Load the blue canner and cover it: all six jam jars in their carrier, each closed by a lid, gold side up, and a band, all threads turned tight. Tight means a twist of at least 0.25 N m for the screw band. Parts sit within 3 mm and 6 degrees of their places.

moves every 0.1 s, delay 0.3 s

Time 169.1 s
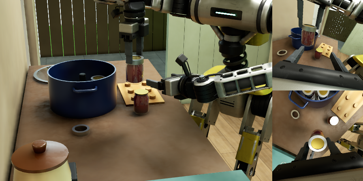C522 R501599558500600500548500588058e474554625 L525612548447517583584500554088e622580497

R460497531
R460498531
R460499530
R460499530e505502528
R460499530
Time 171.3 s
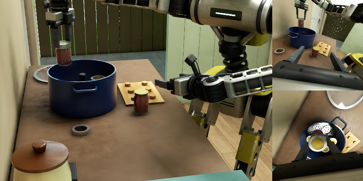C522 R434601608500600500547500588058e477563664 L530613549447517583584500553088e627580496

R501516499
R500526501
R499532501
R500537501
R500539500
R500539500
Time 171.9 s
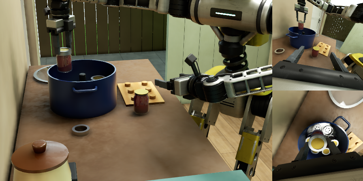C522 R434610608500600500547500588058e477564665 L530613549447517583584500553088e627580496

R500538500e499504499
R500533500e498502499
R501527500
R500518500500500501500
R500512500
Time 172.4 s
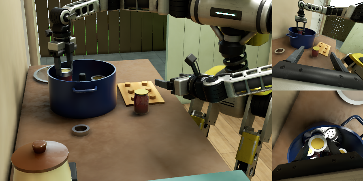C522 R434631608501600500547500588058e477568665 L530612549447517583584500554088e627580496

R500506500
R501503500
hold
hold
hold
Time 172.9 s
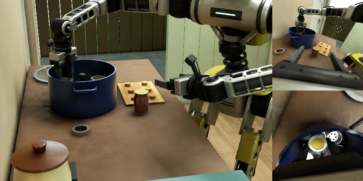C522 R434639608500600500547500588058e477569664 L530612549447517583585500553088e627580496

R500501500500500500510
R500501500500500500508
hold
hold
R500498500
R500495500
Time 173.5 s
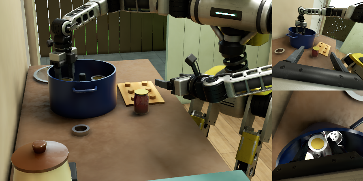C522 R434639608500600500547500588066e477569664 L530613549447517583584500553088e627580496

R500485500
R500473501
R503461499500494500500
R508450496500484500500
R519453490500476500510
R533467482500471500500
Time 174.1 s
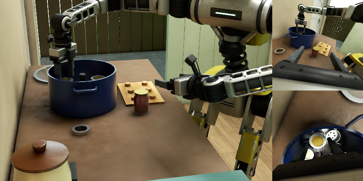C522 R434633608500600500547500588066e477568665 L530613549447517583585500553088e627580496

R544483473501469499500
R548494465501467499500
R545499457500466499500e492494477
R537501450500466499500e489492465
R526500444500467500500
